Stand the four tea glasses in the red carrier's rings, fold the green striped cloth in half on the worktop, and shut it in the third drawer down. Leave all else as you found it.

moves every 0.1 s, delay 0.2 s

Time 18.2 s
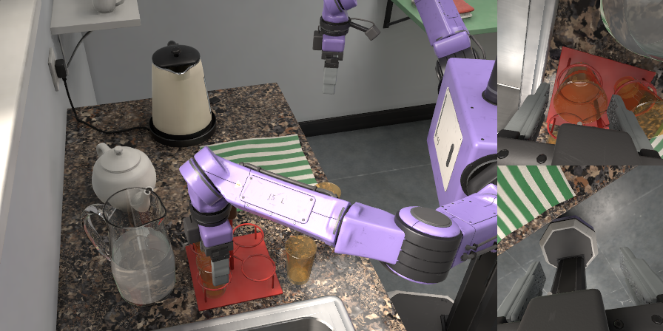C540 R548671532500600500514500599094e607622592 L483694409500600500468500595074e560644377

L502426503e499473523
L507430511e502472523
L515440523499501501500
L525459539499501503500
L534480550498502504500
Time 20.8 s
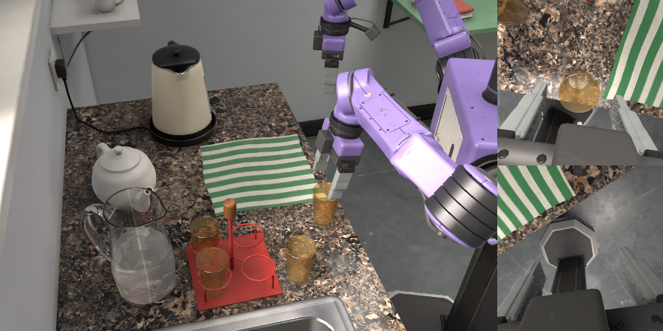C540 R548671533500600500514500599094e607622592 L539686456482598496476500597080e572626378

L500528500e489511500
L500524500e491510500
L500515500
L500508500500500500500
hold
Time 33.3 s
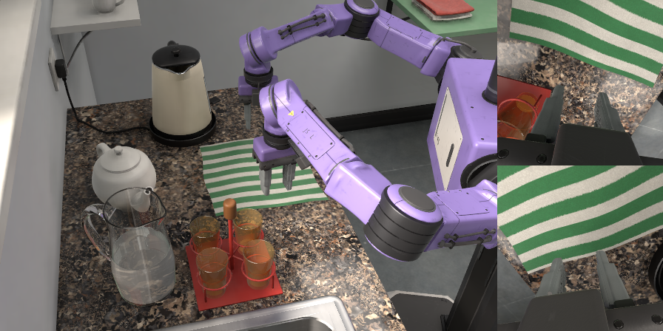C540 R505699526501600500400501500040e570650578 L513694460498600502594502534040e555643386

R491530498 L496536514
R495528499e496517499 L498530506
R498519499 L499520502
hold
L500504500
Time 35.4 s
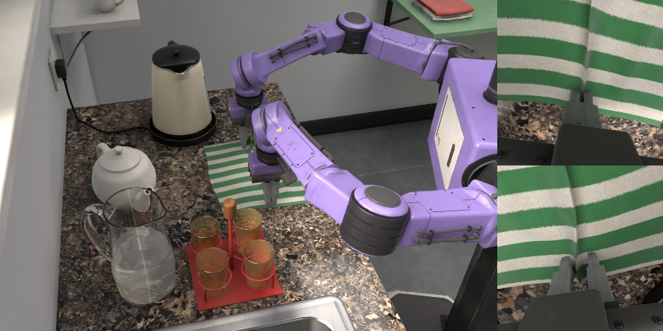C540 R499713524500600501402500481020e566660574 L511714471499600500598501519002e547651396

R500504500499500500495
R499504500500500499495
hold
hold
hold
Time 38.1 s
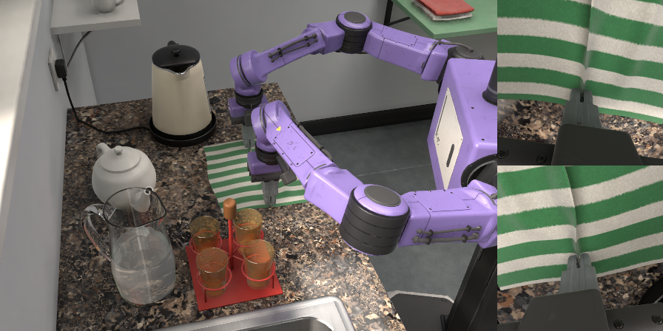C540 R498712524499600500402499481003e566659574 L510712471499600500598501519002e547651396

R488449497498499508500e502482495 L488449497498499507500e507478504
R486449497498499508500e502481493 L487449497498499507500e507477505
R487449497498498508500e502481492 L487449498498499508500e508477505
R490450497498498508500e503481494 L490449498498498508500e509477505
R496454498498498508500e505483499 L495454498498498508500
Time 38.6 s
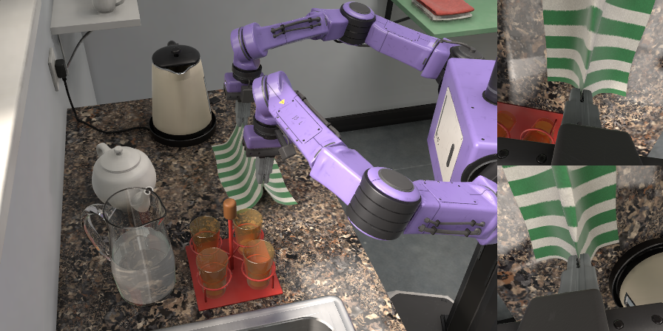C540 R494694523489599497403489480003e567652573 L505694470490599498597511520002e550642397

R508474502 L508473502499499506500
R521497505 L521496505
R530515508500500501500 L531515507
R534524509 L535524508500500500500
R535528509e517511532 L536528508500500499500
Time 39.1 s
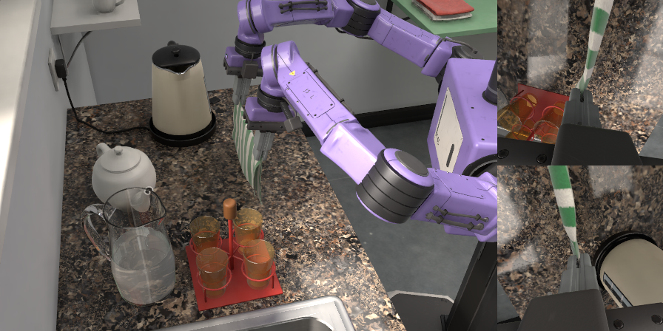C540 R493679523480598495405480478003e570646574 L505679470480598496596520522002e553635397

R535530508500500498500e516513529 L535530508e499506495
R534530507e515514526 L533530508500500498500e497507497
R531530507 L531529507e497507498
R529529506 L528528506e497506499
R527528506 L527528506e497506500
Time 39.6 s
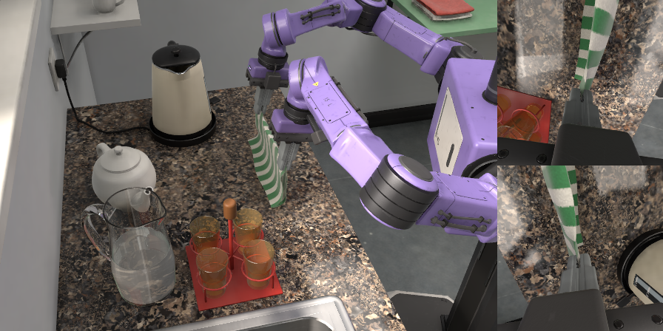C540 R507690526480598495405480478003e576650586 L519690473481598496596520521002e554636395

R526528506501500499500 L525528506e496507501
R525529506501500498500 L524528506501500499500
R524529506 L523528505
R523529505 L523528505
R521526505 L521526505500500499500
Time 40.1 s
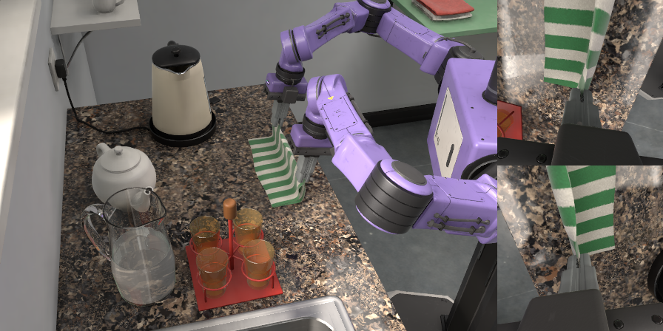C540 R517701528481598496404481478003e582655594 L529701475482598496596519522002e552638395

R518522504500500499529 L518522504500500499530
R512514503 L512515503
hold
hold
R501499500 L501499500
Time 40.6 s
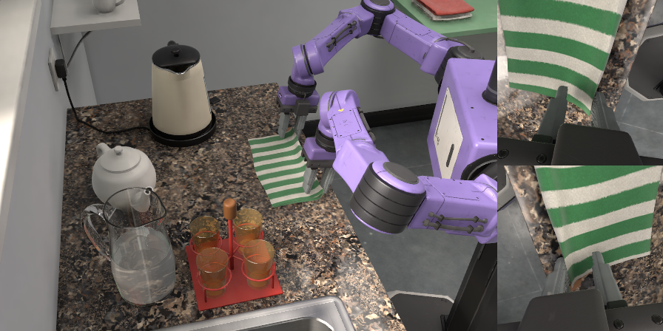C540 R525711530483598496404482478032e586658598 L537711477483598496596517522032e551640397

R500491500 L500491500
R500482500 L500481500e503494498
R500473500500500498500e498489496 L501472500501500498500e505492496
R502468500501500495500e496486493 L502468500501500495500e506491494
R502471500502500491500 L502471500502500491500
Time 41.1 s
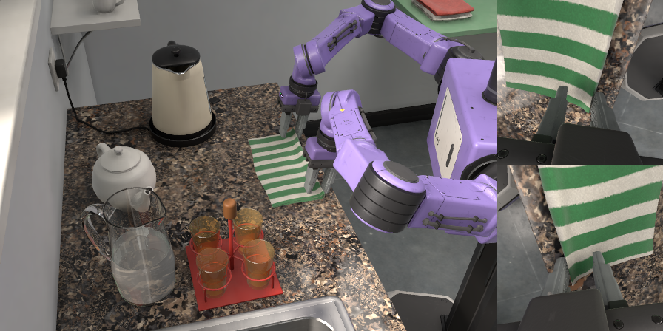C540 R526710530483598496404483478032e587658599 L538710477483599497596517522032e551639397

R503477500503500489500 L502477500502500489500
R502486500 L502486501502500491500
R501493500501500495500
hold
hold
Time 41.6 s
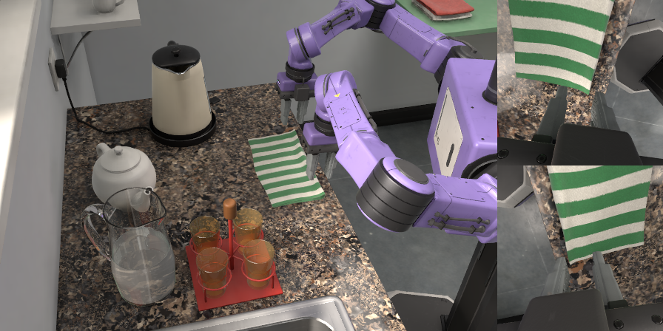C540 R526699530493600498403493478032e584652595 L538699477493600499597507522032e553637395

hold
hold
B499500501
B492500504
B479500509
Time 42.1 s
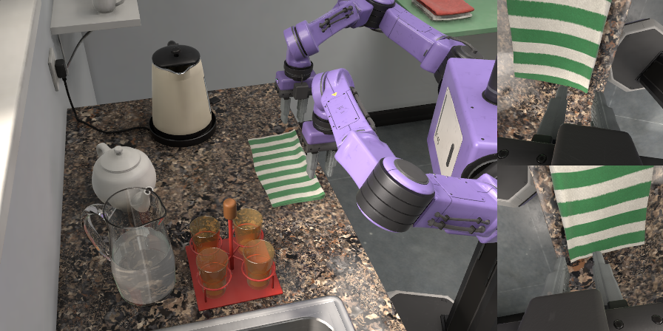C540 R527698530495600498403495478032e584651595 L538698477495600499597505522032e553637395

B463499517
B451499525
L505498497 B443498528
R502498498 B440498528
B442498527
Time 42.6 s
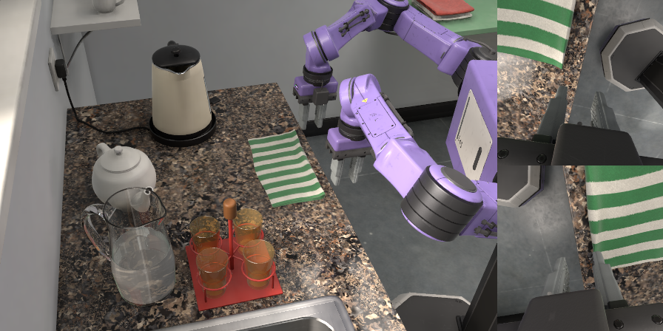C540 R541698523495600498404495473032e593651591 L555699471495600499596505527032e570637390

L499500501 B449498522
R499501501 B460499517
B474499510
hold
L496502501
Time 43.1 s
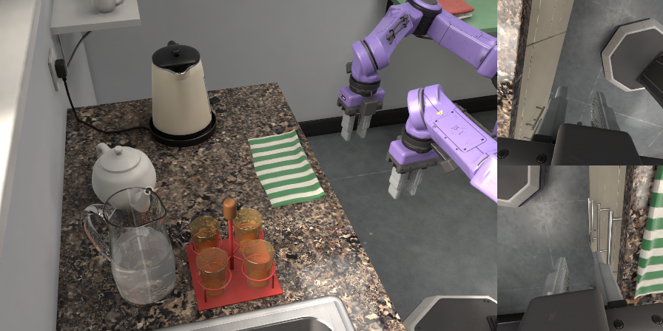C540 R564698512494600498406494466032e611651583 L583698461495600499594506534032e605637381

R496502501
hold
hold
hold
hold
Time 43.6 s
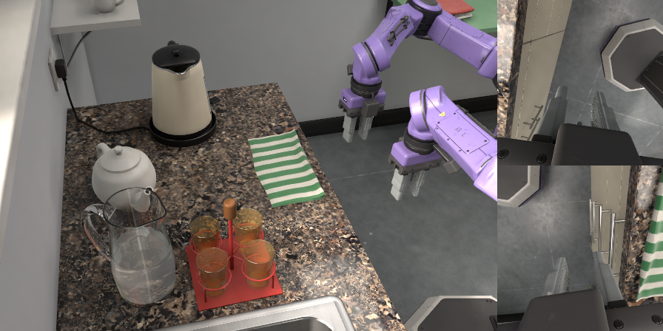C540 R564699512495600498406495465032e613651583 L583699461495600499594505535032e609637381

hold
R499511502500501500503 B500500500
R499523503500501501500
R498541506500502502500
R496556508499503502500e501529509
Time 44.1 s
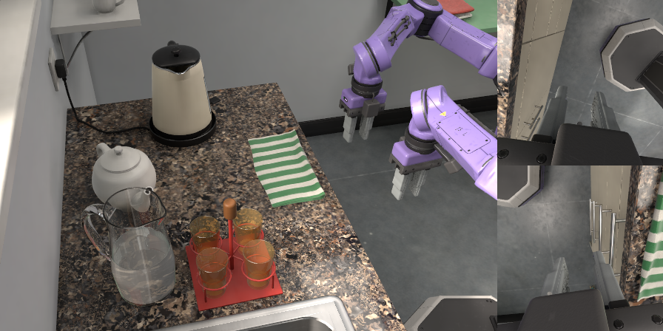C540 R564700512495600498406494466035e613651583 L583699461495600499594505535032e609637381

R495566510499504502500e502533510
R494571511499504502500e503536510
R495572511499504503500e503536508
R495573511499504503500
R495573510499504503500
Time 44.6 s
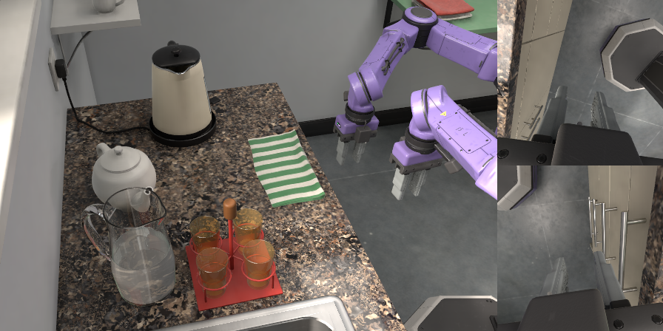C540 R562722515493600497405492470035e613661586 L583699461495600499594505535032e609637381

R494574510499505503500
R493573509499505503500e501533498
R491573508499504504500e500535495
R489573505499503507500
R486572503498502510500
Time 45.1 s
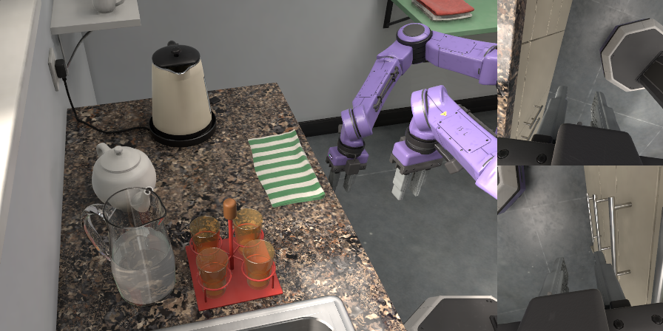C540 R560751519489599497404489476035e613674587 L583699461495600499594505535032e609637381

R482572500497501514500e501535490
R479571498496500516500e501537487
R477570496496500517500e501539484
R476569495496500517500e501539480
R477566495496500516500e501539476
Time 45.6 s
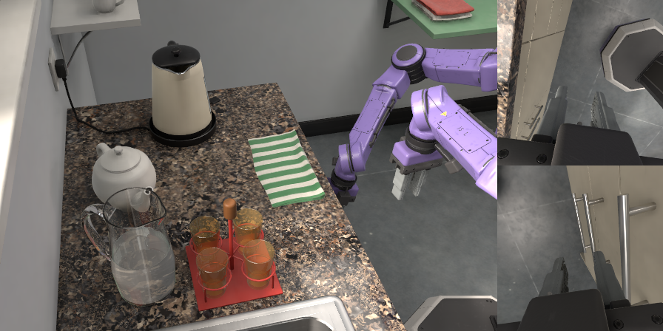C540 R553780520475597494406474479035e613688583 L583699461495600499594505535032e609637381

R477561494496500515500e502538474
R480551495497500512500
R483542495498500509500
R485534496
R485530496
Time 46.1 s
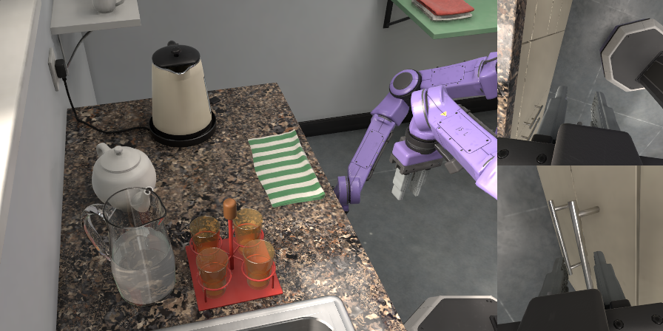C540 R544804518457590490412456480035e613703574 L583699461495600499594505535032e609637381

R486526497
R488521497500500501489
R492515498
R495508499500500500465
R498503500
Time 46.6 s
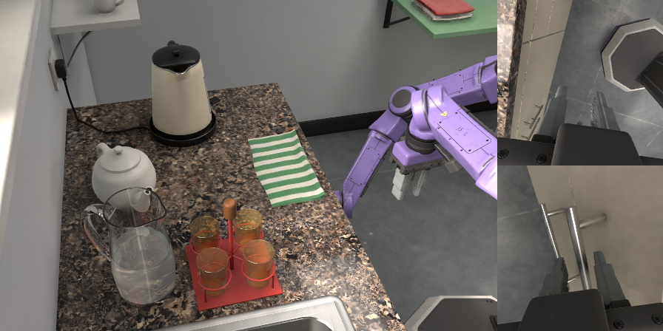C540 R539816517454588490414453481024e611710563 L583699461495600499594505535032e609637381

hold
R502504501
hold
hold
hold
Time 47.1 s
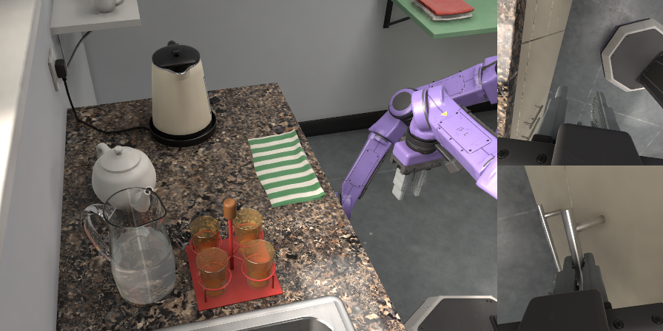C540 R538816516454588490414453481012e611710561 L583699461495600499594505535032e609637381

hold
R511504503
R520504505e510503515
R532505508500500498500e514502523
R543505510501500496500e516501527
R556506513501500492500e517497530
R563506515502500489500e516495530
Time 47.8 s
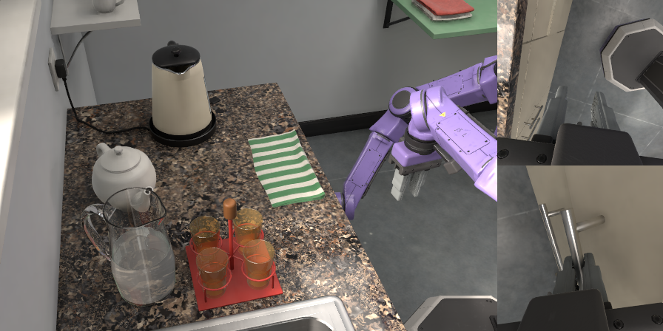C540 R541816517453588490414452481012e613711564 L583699460495600499594505535032e609637381

R567506516502500487500e517493530
R570506517503500486500e518493529
R571506517503500486500
R572506517503500487500
R572506518503500487500
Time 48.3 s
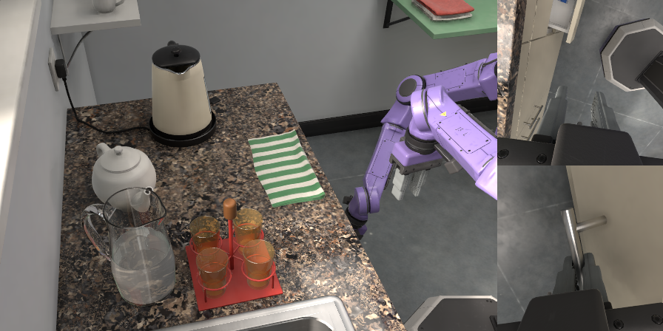C540 R565816522463593492410463480012e620708578 L583699461495600499594505535032e609637381

R573506518503500487500e519495521
R573506518503500486500e521496520
R573506518503500486500
R571506517503500487500
R567506516503500488500
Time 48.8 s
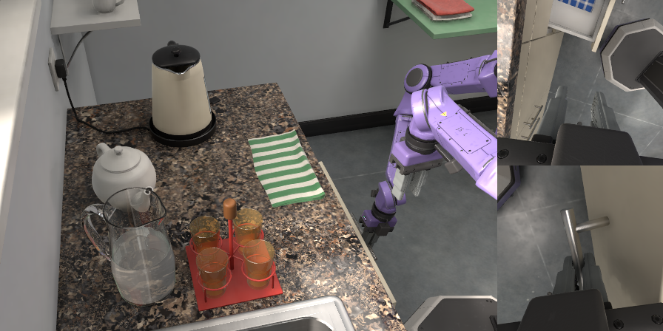C540 R592816529479598495405478478012e628705587 L583699461495600499594505535032e609637381

R557506514502500489500
R543506510502500491500
R526505506
R515505504
hold
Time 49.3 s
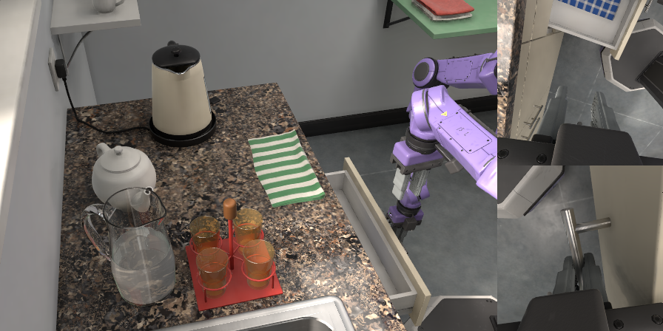C540 R615816534492600498403492478012e634703593 L583698461495600499594505535032e609637381

hold
hold
R505505501500500498514
R505502501
R506493502
R507480502e508490510
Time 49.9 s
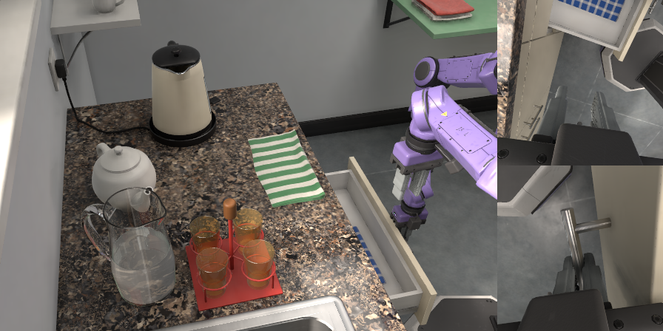C540 R618817535494600499403494478012e635703593 L583699461495600499594505535032e609637381

R507459502e514478518
R505436501500500499500e519467525
R499430501
R490429501500500498500
R475434501
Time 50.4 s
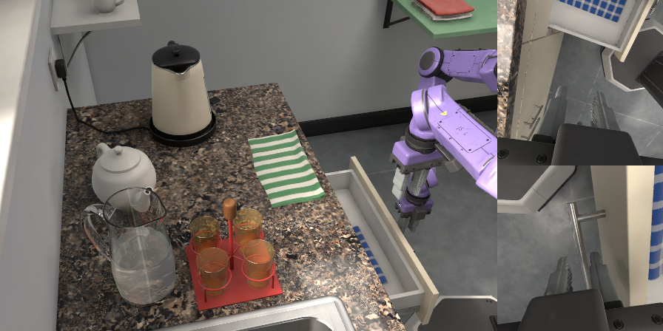C540 R621804535495600499403495478026e638697598 L583698461495600499594505535032e609637381

R462439500501500498500
R451444499501500498500
R445448499
R441450499500500498500e484487496
R441451499500500498500
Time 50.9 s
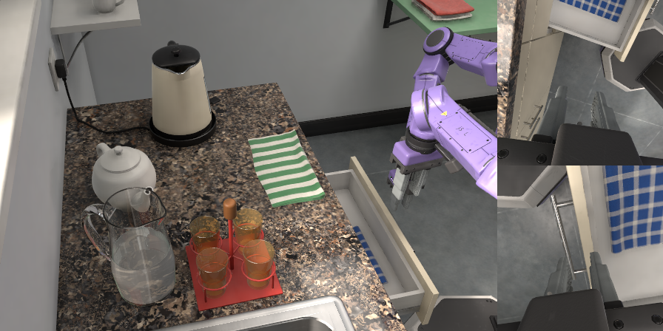C540 R609779536497600499402497478026e641685603 L583698461495600499594505535032e609637381

R441451499
R441451499501500498500
R442450499
R444448499501500498514e474487487
R448444499
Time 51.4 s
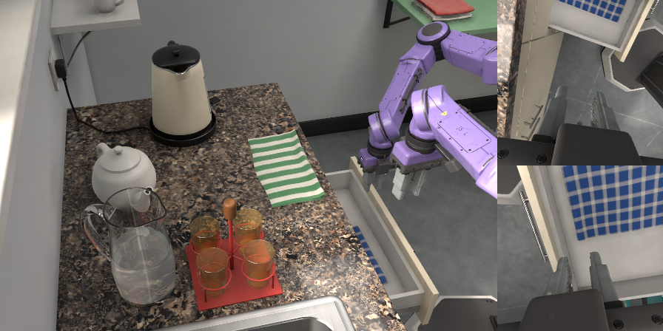C540 R585760536500600500402500478026e633680601 L583698461495600499594505535032e609637381

R452442499 L499500501500500500508
R456439499 L490501504500501500500
R459436499 L479502508500502499500
R463433498e481476485 L465504513500503499500
R466432499e483475485 L454505518501504498500
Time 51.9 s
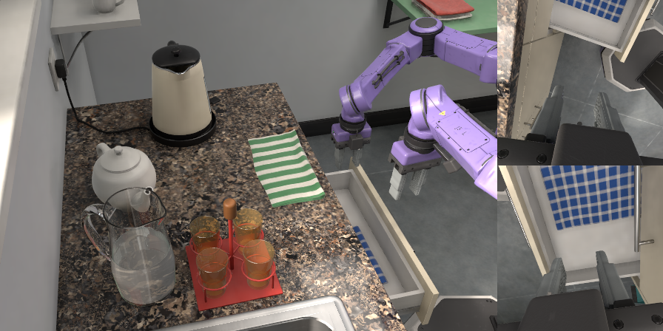C540 R566738536501600500402501478040e624673596 L582699461495600499594505534040e608637381

R469431499e483476484 L447506520501505499500
R469432498 L444506521501505499500e478517535
R462439496 L444506521501505499500e479517539
R454452493 L444507522501505499500e481520542
R446473489 L444507522501505499500e484520545
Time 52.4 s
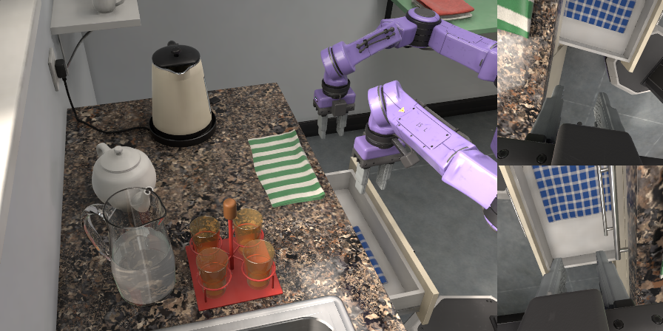C540 R552711535501600500402501478040e616664590 L564701468498600499596502529040e602641392

R443494488 L445509521501505499500e486521548
R452514489 L455516517e489522541
R465525492 L467522512500503500500
R480529495 L481525507
R491526498 L491524504
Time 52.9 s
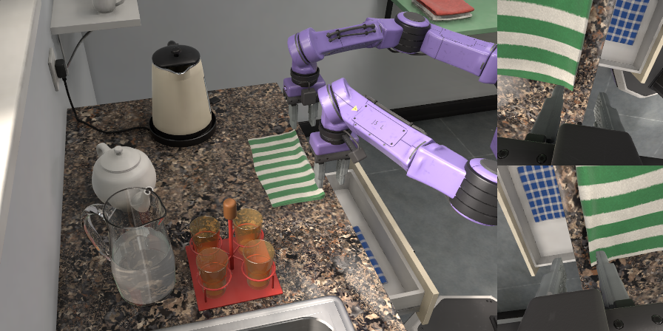C540 R534703532502600500402502478040e604659574 L544704476501600500597499523040e595649409

R497519499 L497517501
hold
R500505500
L500501500
hold
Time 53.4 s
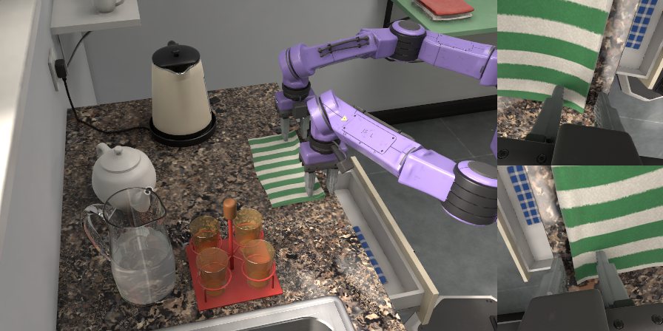C540 R529712531502600500402502478040e602664570 L540712478500600500598500522040e594654414

hold
R499501500 L500501500
R498502499 L500502500
R498504499 L500504500
R498505499 L500505500
R499506500 L501505500
R500506500 L501505500
